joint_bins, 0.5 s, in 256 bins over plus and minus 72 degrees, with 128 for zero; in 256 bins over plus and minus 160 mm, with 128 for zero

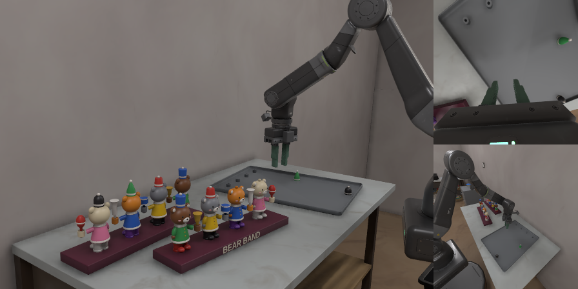R joints 9 43 83 0 54 23, 562 -141 115, 0 0 -100, -53 -85 0, 33. Torso joints 441. Base. Camera 254 1192 458, 37 -91 -21, -93 -38 2

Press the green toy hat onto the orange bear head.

149 136 119 128 129 107 78 128 128 128 128
